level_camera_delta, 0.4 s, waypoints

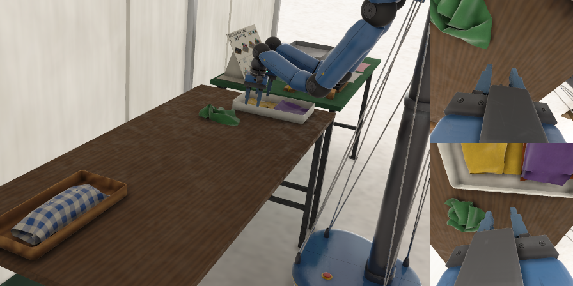R 274 704 2269, -9 99 3, 98 10 -18, 40. L 217 705 2114, -6 100 3, 98 7 -17, 40. Base. Camera 1632, 3 40 92, 100 -7 0

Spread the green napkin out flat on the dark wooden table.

R500500500500500500501 L500500500 B523580499
